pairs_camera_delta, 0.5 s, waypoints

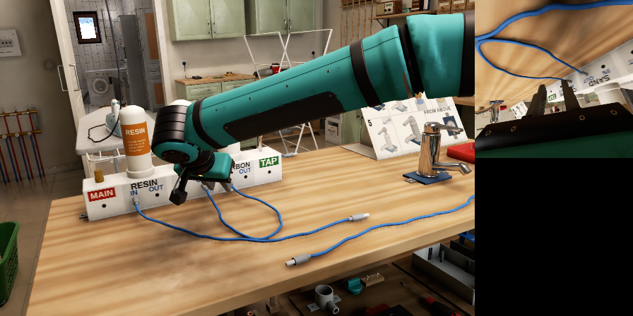R -41 61 810, 27 45 85, -94 -6 33, 30. Base. Camera 398, -6 -95 -30

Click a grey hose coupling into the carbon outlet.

position x=+163 y=+0 z=-28 rotation rx=+5.7 ry=+36.5 rz=+8.1 | base forward=+0 left=+0 turn_left=+0.0
